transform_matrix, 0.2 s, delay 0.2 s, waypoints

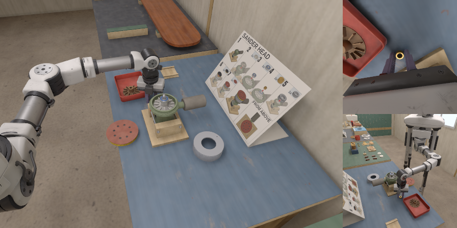R 838 -57 813, 0 0 -100, 26 -97 0, 25. Base. Camera 184 -419 1512, 64 26 -73, 40 -92 3
matrix: 0.966 0.257 0.000 0.838 0.257 -0.966 0.002 -0.057 0.001 -0.001 -1.000 0.813; gripper: 0.025
base: 0.000 0.000 0.000

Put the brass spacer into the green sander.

matrix: 0.966 0.258 0.002 0.838 0.257 -0.966 0.009 -0.057 0.005 -0.009 -1.000 0.818; gripper: 0.000
base: 0.000 0.000 -0.001
